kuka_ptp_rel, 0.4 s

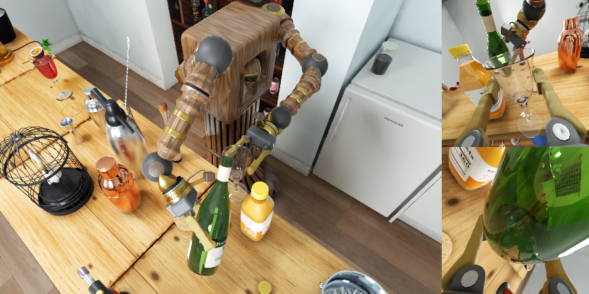R joints 140 15 -65 98 -86 65 15, 451 -610 1143, 76 -1 -65, 50 -62 60, 90. L joints 85 -20 90 68 -58 -2 -38, 382 -403 1156, 3 -100 -3, -100 -3 0, 65. Torso joints 429. Camera 665 -781 1828, -42 45 -79, 76 65 -4

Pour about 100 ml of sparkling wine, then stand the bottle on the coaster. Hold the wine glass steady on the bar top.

R: PTP_REL {A1 0.85, A2 -4.11, A3 0.91, A4 10.09, A5 15.61, A6 -3.66, A7 -23.61}
R: GRIP(59.6)
L: PTP_REL {A1 0.00, A2 0.01, A3 -0.04, A4 0.04, A5 0.01, A6 0.06, A7 0.01}
L: GRIP(64.0)
